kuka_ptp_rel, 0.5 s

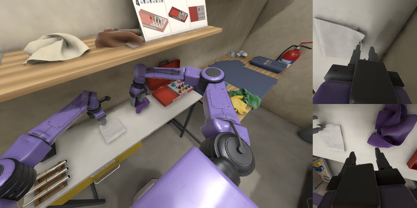R joints 102 53 75 91 -46 -88 45, 558 -233 120, 3 26 -97, 26 -94 -24, 60. L joints 88 2 82 53 59 94 -59, 616 -8 53, 11 2 -99, 99 12 11, 28. Torso joints 732. Base. Head -38 48. Camera 112 -49 616, 53 -41 -74, -62 -79 0

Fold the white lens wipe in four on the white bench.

R: PTP_REL {A1 -0.07, A2 -0.01, A3 0.00, A4 -0.05, A5 -0.04, A6 0.06, A7 -0.06}
L: PTP_REL {A1 1.60, A2 5.36, A3 1.81, A4 8.96, A5 -3.04, A6 2.72, A7 2.33}
